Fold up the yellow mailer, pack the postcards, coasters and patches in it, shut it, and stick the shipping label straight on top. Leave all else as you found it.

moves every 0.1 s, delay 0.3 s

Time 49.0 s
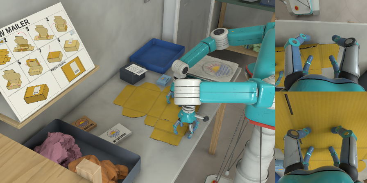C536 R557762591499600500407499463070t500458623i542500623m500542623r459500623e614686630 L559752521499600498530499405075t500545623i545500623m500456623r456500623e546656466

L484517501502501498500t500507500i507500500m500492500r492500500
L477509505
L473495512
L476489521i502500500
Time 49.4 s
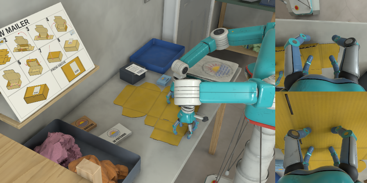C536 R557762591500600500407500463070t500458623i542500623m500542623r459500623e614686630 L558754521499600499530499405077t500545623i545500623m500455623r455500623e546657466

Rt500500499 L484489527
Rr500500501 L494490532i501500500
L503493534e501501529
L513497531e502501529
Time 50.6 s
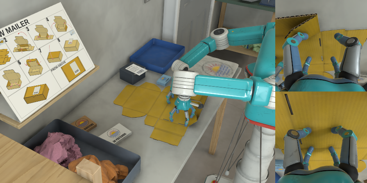C536 R557762591499600500407499463070t500458623i542500623m500542623r459500623e614686630 L559753544500600500529500404090t500551623i551500623m500448623r448500623e547660485

L475487489
Ri509500502 L478486480
L485485474i499500500
L496478474e501479475
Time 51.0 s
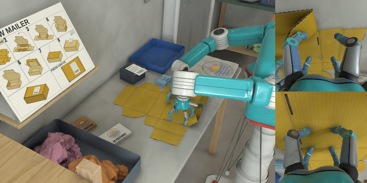C536 R557762590499600500407500463070t500458623i542500623m500542623r459500623e614686630 L555751543500600500529500404090t500551623i553500623m500448623r448500623e547659483

Rr498500502 L503473479501502500500
L493482492506511499500
L477495505511520498500
L468501511514525498500
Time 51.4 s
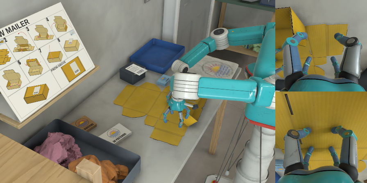C536 R557762590500600500407500463070t500458623i542500623m500542623r459500623e614686630 L549743532500600501529500404090t500551623i553500623m500448623r448500623e546652471

L467502513516527498500
Rr498500501 L467502512516527498500
Ri509500502 L467504513515526498500
L469510516512520499500
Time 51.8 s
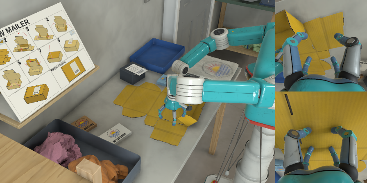C536 R557762590499600500407499463070t500458623i542500623m500542623r459500623e614686630 L544739532502599512509512401090t500551623i552500623m500448623r448500623e547652462

L473518518508513500500
L477525519e499524527
L482529518501502500500
L490526512
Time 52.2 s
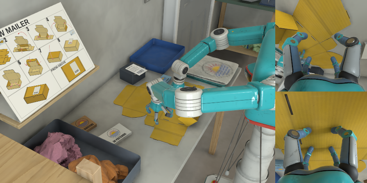C536 R557762590500600500407500463070t500458623i542500623m500542623r458500623e614686630 L527741538513594533469535411090t500551623i552500623m500448623r448500623e547663460

L497521504
L500514501
L500510501
hold
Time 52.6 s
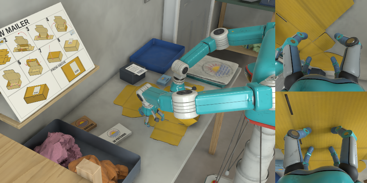C536 R557762590500600500407500463070t500458623i542500623m500542623r458500623e614686630 L520751545516593535465538415090t500551623i552500623m500448623r448500623e547674471

Rr497500502
hold
Lt500502501
L500501501
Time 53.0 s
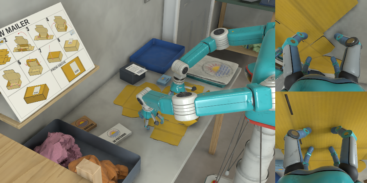C536 R557762590500600500407500463070t500458623i542500623m500542623r458500623e614686630 L520757545515593534465538414089t500550623i552500623m500448623r448500623e547677472

L501502503
L503502506t500502500
L504502508
Ri510500502 L504502510
L504502509
L504502509
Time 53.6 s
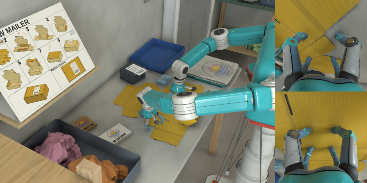C536 R557762590499600500407499463070t500458623i541500623m500542623r458500623e614686630 L520757546514593534465537414091t500553623i552500623m500448623r448500623e547677473

L504502509t500498501
L504502508
L503502506t500497501
Lt500497500
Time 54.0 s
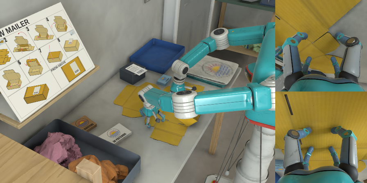C536 R557762590499600500407499463070t500458623i541500623m500542623r458500623e614686630 L521757549514593534464537414092t500554623i552500623m500448623r448500623e548677476

L501503502t500496500
Lt500495500
hold
Ri511500502 L502502504t500495500
